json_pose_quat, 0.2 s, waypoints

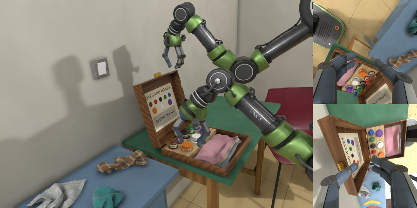R 660 -23 1171, 2 0 -100, -100 8 -2, 30, tips 0 -24 145, 12 23 147, -12 23 147. L 421 251 971, 16 -1 -99, 86 49 13, 45, tips 0 31 146, 12 -30 147, -12 -30 147. Base. Camera 74 821 1357, 61 -72 -34, -78 -62 -10
{"right": {"position": [0.660, -0.023, 1.171], "rotation": [0.008, -0.676, 0.736, -0.009], "gripper": 0.030, "thumb": [0.000, -0.024, 0.145], "index": [0.012, 0.023, 0.147], "middle": [-0.012, 0.023, 0.147]}, "left": {"position": [0.421, 0.251, 0.971], "rotation": [0.071, 0.503, 0.861, 0.034], "gripper": 0.045, "thumb": [0.000, 0.031, 0.146], "index": [0.012, -0.030, 0.147], "middle": [-0.012, -0.030, 0.147]}, "base": [0.000, 0.000, 0.000]}

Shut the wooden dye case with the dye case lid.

{"right": {"position": [0.705, -0.013, 1.173], "rotation": [-0.014, -0.686, 0.727, 0.016], "middle": [-0.012, 0.024, 0.147]}, "left": {"position": [0.422, 0.272, 0.976], "rotation": [0.074, 0.480, 0.873, 0.037], "index": [0.012, -0.031, 0.147], "middle": [-0.012, -0.031, 0.147]}}
